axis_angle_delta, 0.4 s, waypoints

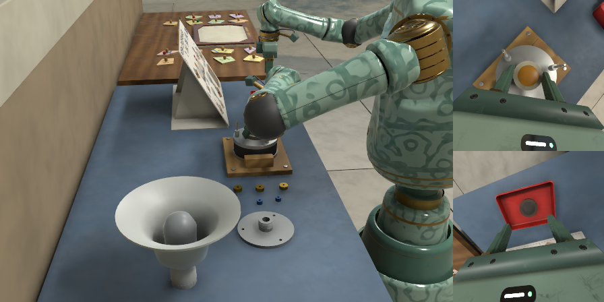R 536 -340 125, 0 0 -100, -35 94 0, 75. L 461 36 86, 44 -30 -85, -56 -83 0, 56. Base. Camera 86 1215 688, 32 -82 -47, -93 -36 -1

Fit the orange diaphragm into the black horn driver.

right position: 0.0 0.0 0.0; rotation: -0.22 -0.46 -0.86 0.6
left position: -0.1 0.0 -0.1; gripper: 7.5
base: 0.0 0.0 0.0
